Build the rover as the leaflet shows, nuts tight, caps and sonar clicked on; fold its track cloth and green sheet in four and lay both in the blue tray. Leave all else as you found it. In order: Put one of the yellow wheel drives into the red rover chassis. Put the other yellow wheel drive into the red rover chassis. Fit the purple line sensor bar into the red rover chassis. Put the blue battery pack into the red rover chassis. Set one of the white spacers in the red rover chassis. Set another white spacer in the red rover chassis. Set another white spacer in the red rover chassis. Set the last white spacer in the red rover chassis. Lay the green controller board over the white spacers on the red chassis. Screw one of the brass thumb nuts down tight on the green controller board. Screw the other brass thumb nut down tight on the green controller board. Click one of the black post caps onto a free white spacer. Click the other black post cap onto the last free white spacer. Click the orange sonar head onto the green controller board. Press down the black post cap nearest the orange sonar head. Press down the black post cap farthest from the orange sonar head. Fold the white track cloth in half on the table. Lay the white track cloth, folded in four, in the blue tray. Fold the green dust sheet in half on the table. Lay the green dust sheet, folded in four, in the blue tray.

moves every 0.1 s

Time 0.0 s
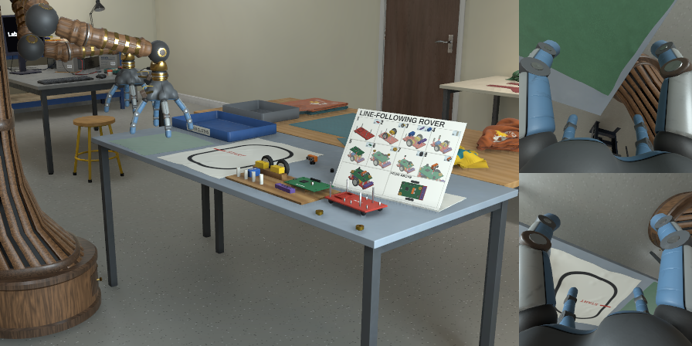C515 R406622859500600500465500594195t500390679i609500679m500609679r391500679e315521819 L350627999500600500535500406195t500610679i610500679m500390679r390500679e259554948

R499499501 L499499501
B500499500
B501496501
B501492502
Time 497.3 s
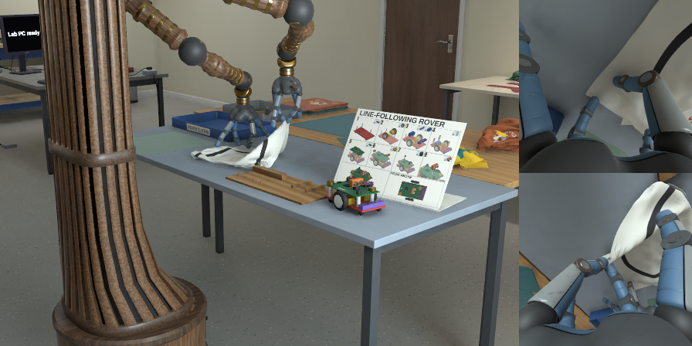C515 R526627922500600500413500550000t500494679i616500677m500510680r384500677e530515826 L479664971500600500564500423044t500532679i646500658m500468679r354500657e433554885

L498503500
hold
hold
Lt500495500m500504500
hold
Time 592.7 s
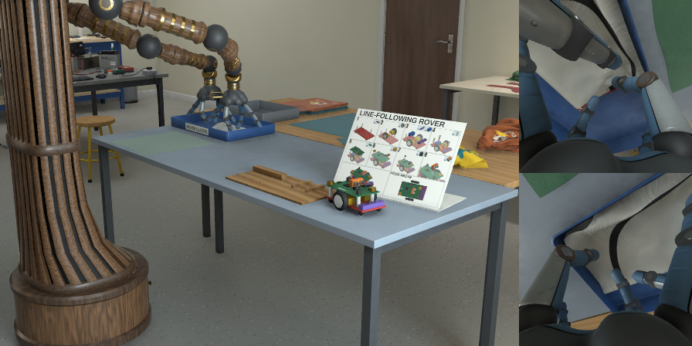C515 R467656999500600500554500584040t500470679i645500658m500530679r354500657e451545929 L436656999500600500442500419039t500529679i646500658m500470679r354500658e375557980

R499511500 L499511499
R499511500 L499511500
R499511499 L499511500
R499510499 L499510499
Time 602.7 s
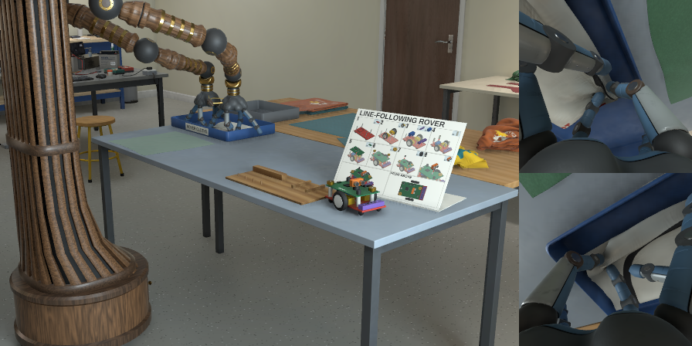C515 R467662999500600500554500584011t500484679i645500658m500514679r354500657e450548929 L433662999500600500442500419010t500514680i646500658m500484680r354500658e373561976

Rt500505500m500495500 Lt500494499m500507499
Rt500505500m500494499 Lt500493499m500507499
Rt500505500m500494499 Lt500493499m500508499
Rt500506499m500492501 Lt500495497m500508496
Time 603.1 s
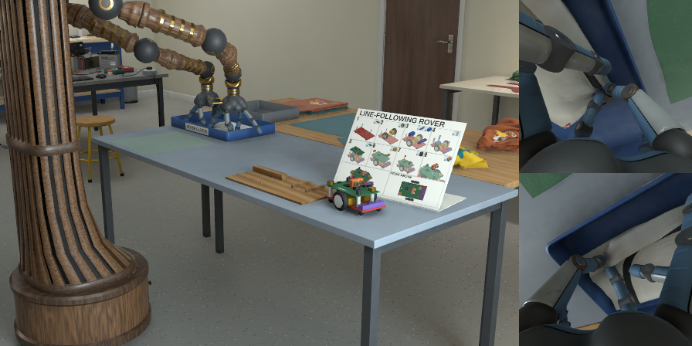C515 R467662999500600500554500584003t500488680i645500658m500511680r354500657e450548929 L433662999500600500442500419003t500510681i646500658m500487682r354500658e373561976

Rt500507499m500491500 Lt500485491i496500504m500523487r503500502
Rt500506497m500489497 Lt500475484i492500506m500535475r506500505
Rt500516491i496500503m500476487r502500502 Lt500471481m501540470r508500506
Rt500526483i492500506m500462476r504500504 Li492500506r508500506
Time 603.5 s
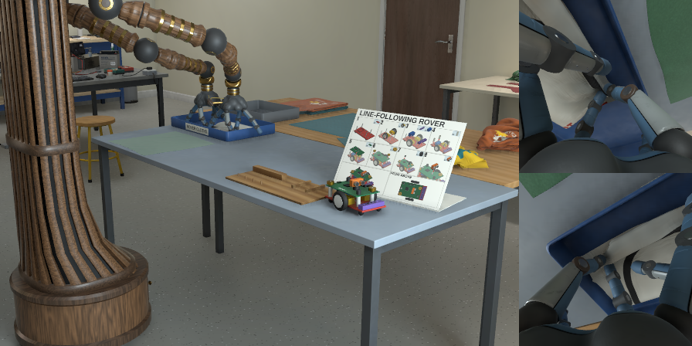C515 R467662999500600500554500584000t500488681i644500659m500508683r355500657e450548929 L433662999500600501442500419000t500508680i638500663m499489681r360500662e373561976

Rt500531479i492500506m500456469r507500506 Li492500506r508500506
Ri492500506r508500506 L498501500i492500505r508500505
Ri492500506r508500506 Li492500505r508500505
Ri492500505r508500506 Li492500505r508500505
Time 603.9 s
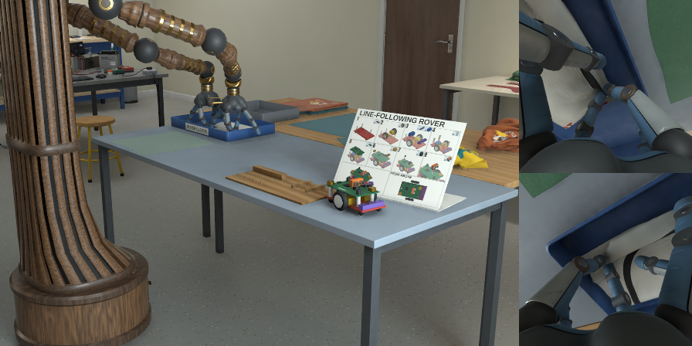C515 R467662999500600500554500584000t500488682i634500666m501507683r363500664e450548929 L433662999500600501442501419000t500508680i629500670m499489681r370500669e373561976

Ri492500505r508500505 Li492500505r508500505
Ri492500505r508500505 Li491500505r509500505
Ri492500504r508500505 Li492500504r509500504
Ri492500504r508500505 Lr507500503
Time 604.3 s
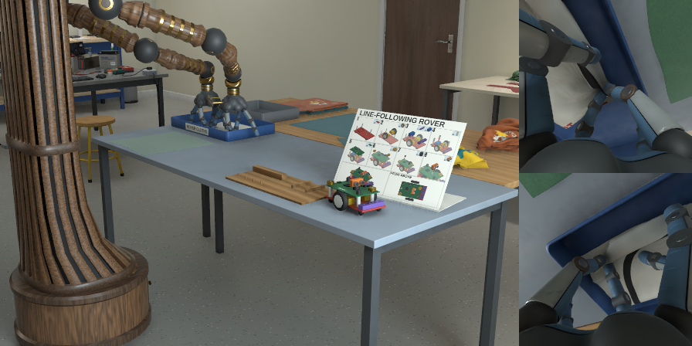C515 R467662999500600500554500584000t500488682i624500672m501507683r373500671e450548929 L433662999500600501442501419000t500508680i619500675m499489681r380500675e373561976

Ri493500504r508500504 Li496500502
Rr509500504 Lr502500501
Ri495500503r507500503
hold
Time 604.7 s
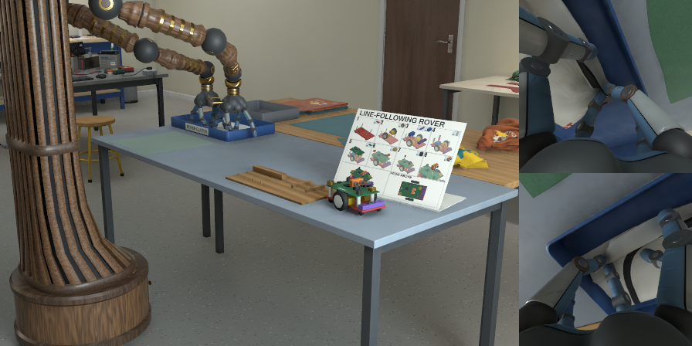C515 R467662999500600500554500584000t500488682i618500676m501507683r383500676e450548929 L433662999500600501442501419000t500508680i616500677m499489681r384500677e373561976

R499499500 L498499500
R499493500 L499493500e504494505
R499488500 L499488501
R500485501 L499485501
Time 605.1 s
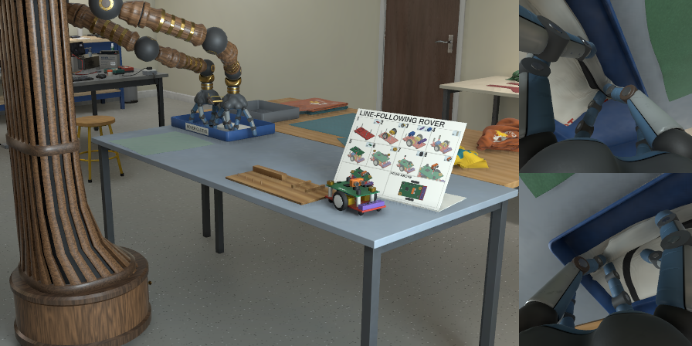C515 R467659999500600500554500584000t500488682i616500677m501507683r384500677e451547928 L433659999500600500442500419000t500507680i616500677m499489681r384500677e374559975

R500485501 L500484501
R500484502e501492504 L502484502
R502485502500500499500e501492504 L502485503500500499500
R503485503501500499500e502492503 L503486504501500499500
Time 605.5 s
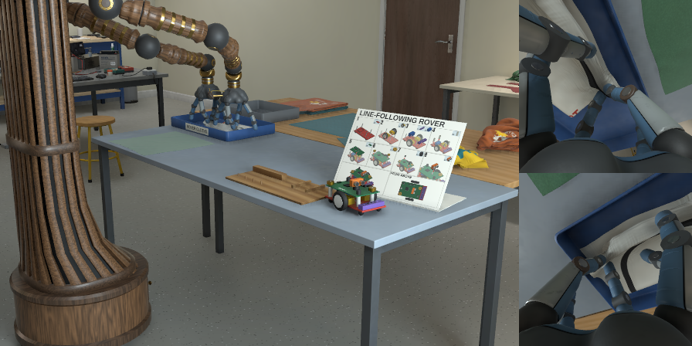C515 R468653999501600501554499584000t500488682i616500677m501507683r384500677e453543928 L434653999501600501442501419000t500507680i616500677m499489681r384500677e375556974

R503486504502500499500 L504486505502500498500
R504486505502500498500 L504486505502500498500
R504487504501500498500 L504487505502500498500
R501492502 L502492503
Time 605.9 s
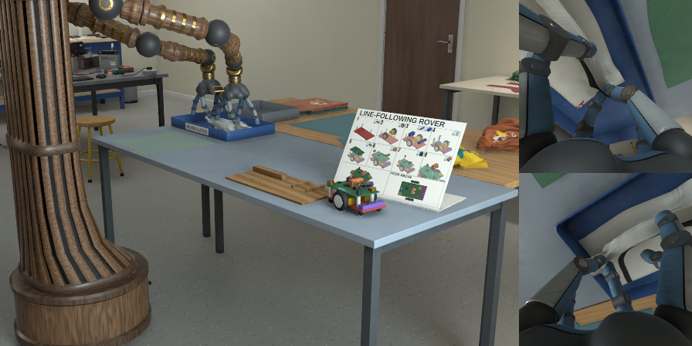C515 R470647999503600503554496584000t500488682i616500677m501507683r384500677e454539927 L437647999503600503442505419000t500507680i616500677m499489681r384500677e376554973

R499497501500500499500
hold
hold
hold
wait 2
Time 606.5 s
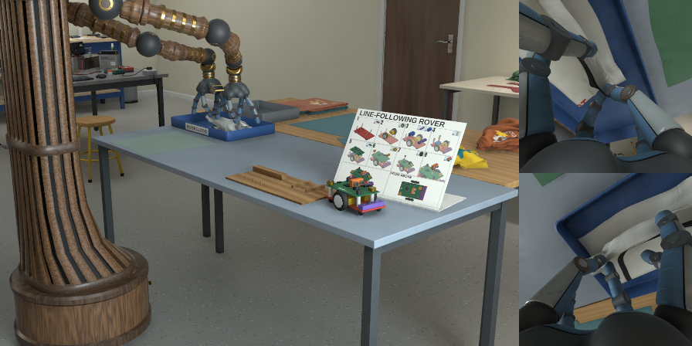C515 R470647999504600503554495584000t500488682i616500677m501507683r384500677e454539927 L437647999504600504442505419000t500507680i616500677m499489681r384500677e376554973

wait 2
R500496502501500499500 L501496502500500499500
R503492504 L503492505
R506488506502500498500 L506488507501500498500
R508485508502500497500 L508486509502500497500
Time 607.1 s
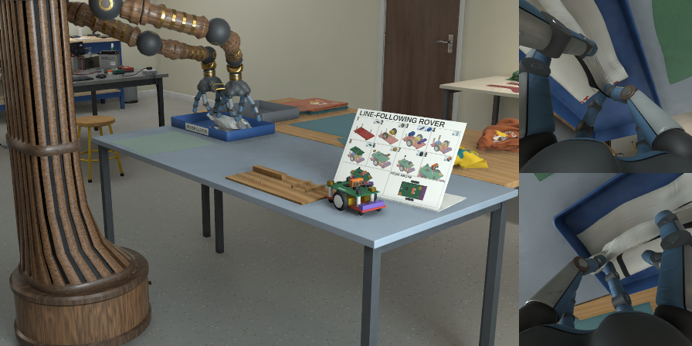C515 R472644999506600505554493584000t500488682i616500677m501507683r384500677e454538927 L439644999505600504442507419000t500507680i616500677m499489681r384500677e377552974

R510484510502500497500 L511484510503500497500e504491509
R511484512503500497500 L513484512503500496500e505490512
R512485512503500497500 L513485513503500496500
R513487512503500496500 L512487514503500496500
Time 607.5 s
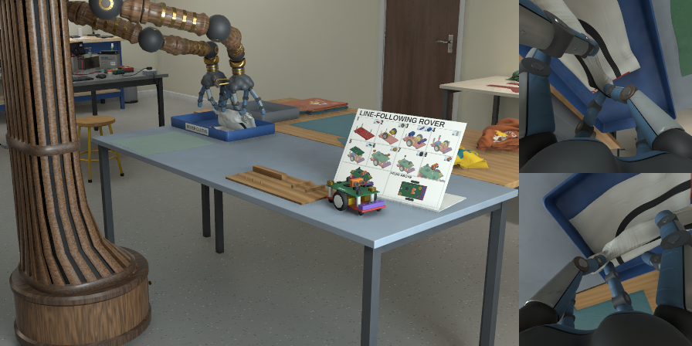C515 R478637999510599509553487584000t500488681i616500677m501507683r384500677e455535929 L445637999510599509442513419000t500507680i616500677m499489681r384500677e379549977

R513488513504500496500e498495509 L514487514504500496500
R513488514504500496500 L515488514504500496500t500474482
R514488514503500495500 L515489515504500496500
R514490514504500495500 L515491515503500495500
